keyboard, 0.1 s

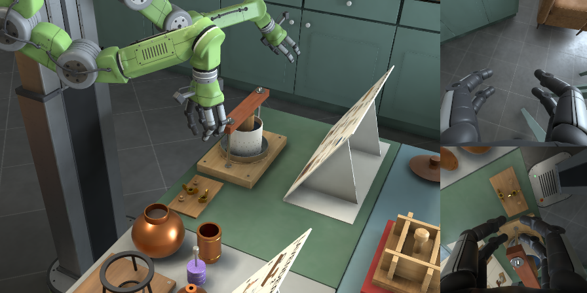R -33 688 1080, 0 100 -1, -64 1 77, 21, tips 18 -19 146, 18 18 146, -18 19 146, -18 -19 146. L 255 748 1727, 55 77 33, 52 0 -85, 69, tips 19 43 147, 18 -43 146, -18 -42 147, -18 43 146. Base. Camera 1676, 0 56 83, 100 -1 0

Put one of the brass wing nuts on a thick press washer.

R> a6 f9 s5 e6 x7 thumb 0 -10 3 index 0 13 5 middle 0 12 5 ring 0 -12 5
